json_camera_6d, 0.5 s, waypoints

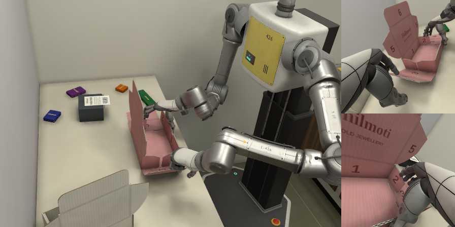R -59 50 1601, -30 80 52, -88 -44 16, 104, tips 8 -18 128, 26 124 129, 6 120 132, -12 114 131. L 39 196 1288, -14 60 79, 85 49 -22, 34, tips 13 -16 134, 16 -85 135, 7 -47 80, -11 -44 72. Base. Camera 1037, 7 -81 -58
{"right": {"position": [-0.059, 0.050, 1.601], "rotation": [-0.360, 0.409, -0.838, -0.883, -0.440, 0.165], "gripper": 0.104, "thumb": [0.008, -0.018, 0.128], "index": [0.026, 0.124, 0.129], "middle": [0.006, 0.120, 0.132], "ring": [-0.012, 0.114, 0.131]}, "left": {"position": [0.039, 0.196, 1.288], "rotation": [0.515, -0.639, 0.571, 0.846, 0.487, -0.218], "gripper": 0.034, "thumb": [0.013, -0.016, 0.134], "index": [0.016, -0.085, 0.135], "middle": [0.007, -0.047, 0.080], "ring": [-0.011, -0.044, 0.072]}, "base": [0.000, 0.000, 0.000]}

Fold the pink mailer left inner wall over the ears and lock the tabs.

{"right": {"position": [-0.059, 0.054, 1.604], "rotation": [-0.366, 0.411, -0.835, -0.887, -0.427, 0.178], "gripper": 0.104, "thumb": [0.008, -0.017, 0.128], "index": [0.025, 0.118, 0.132], "middle": [0.006, 0.118, 0.132], "ring": [-0.012, 0.114, 0.131]}, "left": {"position": [0.034, 0.235, 1.304], "rotation": [0.541, -0.692, 0.478, 0.823, 0.552, -0.133], "gripper": 0.034, "thumb": [0.013, -0.016, 0.134], "index": [0.016, -0.085, 0.135], "middle": [0.007, -0.047, 0.081], "ring": [-0.011, -0.043, 0.072]}, "base": [0.000, 0.000, 0.000]}
